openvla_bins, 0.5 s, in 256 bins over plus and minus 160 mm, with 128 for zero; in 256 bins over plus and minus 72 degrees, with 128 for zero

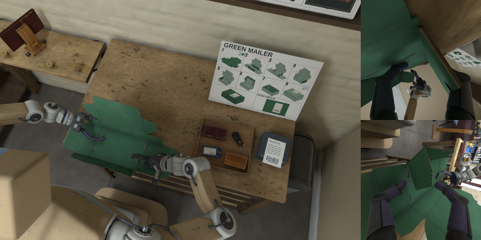R -170 171 1185, -75 2 67, -59 -48 -65, 61, tips 0 -39 146, 0 39 146. L -344 47 1272, 86 34 39, 37 -93 -1, 55, tips 0 36 146, 0 -36 147. Base. Camera 2073, 0 -40 -92

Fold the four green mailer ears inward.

170 100 144 163 132 100 125 128 128 128 128 128 128 128 128 128 128 128 128 127 128 128 128 128 129 128 128 128 128
